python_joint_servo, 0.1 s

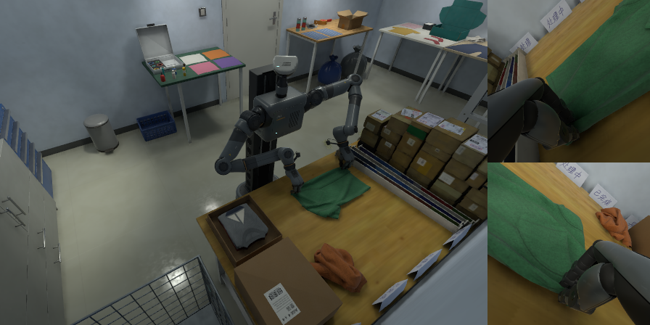R joints 12 54 -55 144 3 -89 75, 401 -120 28, 0 1 -100, 100 -4 0, 0, tips 16 35 124, 24 51 125, 6 53 126, -13 48 121. L joints 48 101 -69 136 -136 46 -109, 414 247 26, 0 0 -100, -100 3 0, 0, tips 17 -36 125, 24 -51 125, 6 -50 125, -13 -47 121. Torso joints 547. Base. Camera 1049 -859 1103, -63 38 -68, 52 85 0
right.servo_j([0.212, 0.948, -0.959, 2.513, 0.056, -1.546, 1.312])
right.gripper.move(0.000)
right.move_thumb(0.016, 0.035, 0.124)
right.move_index(0.024, 0.051, 0.125)
right.move_middle(0.006, 0.053, 0.126)
right.move_ring(-0.013, 0.048, 0.121)
left.servo_j([0.835, 1.766, -1.201, 2.381, -2.376, 0.797, -1.902])
left.gripper.move(0.000)
left.move_thumb(0.017, -0.036, 0.125)
left.move_index(0.024, -0.051, 0.125)
left.move_middle(0.006, -0.050, 0.125)
left.move_ring(-0.013, -0.047, 0.121)
torso.move(0.547)
base.move(0.000, 0.000, 0.000)

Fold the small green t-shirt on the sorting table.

right.move_thumb(0.019, 0.058, 0.114)
right.move_index(0.023, 0.039, 0.120)
right.move_middle(0.006, 0.048, 0.122)
right.move_ring(-0.013, 0.052, 0.122)
left.servo_j([0.835, 1.766, -1.201, 2.381, -2.375, 0.798, -1.903])
left.move_thumb(0.020, -0.061, 0.114)
left.move_index(0.023, -0.039, 0.119)
left.move_middle(0.006, -0.047, 0.122)
left.move_ring(-0.013, -0.051, 0.121)
